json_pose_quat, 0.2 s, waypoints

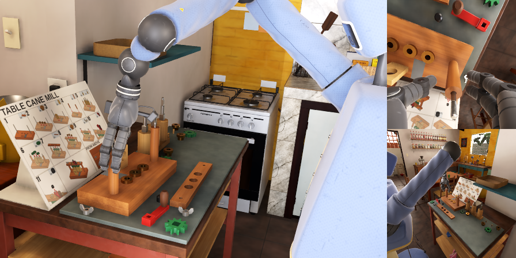R 631 277 149, 16 8 -98, -45 89 0, 56, tips 0 -40 176, 15 38 178, -15 39 178. Base. Camera -29 1018 573, 47 -82 -32, -85 -52 6
{"arm": {"position": [0.631, 0.277, 0.149], "rotation": [0.088, -0.231, 0.969, 0.019], "gripper": 0.056, "thumb": [0.000, -0.040, 0.176], "index": [0.015, 0.038, 0.178], "middle": [-0.015, 0.039, 0.178]}, "base": [0.000, 0.000, 0.000]}

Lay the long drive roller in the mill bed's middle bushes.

{"arm": {"position": [0.632, 0.277, 0.149], "rotation": [0.082, -0.232, 0.969, 0.015], "gripper": 0.063, "thumb": [0.000, -0.044, 0.176], "index": [0.015, 0.042, 0.177], "middle": [-0.015, 0.042, 0.179]}}
